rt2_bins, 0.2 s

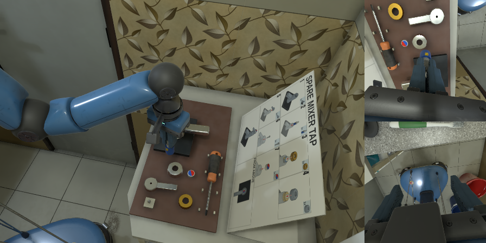R 454 -81 141, 0 0 -100, 0 -100 0, 94. L 502 330 162, 2 0 -100, -93 37 -2, 9. Base. Camera 583 -70 786, -7 60 -80, 99 16 3

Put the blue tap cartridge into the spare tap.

0 128 128 128 128 128 128 0 128 148 135 126 126 209 239 128 128 128
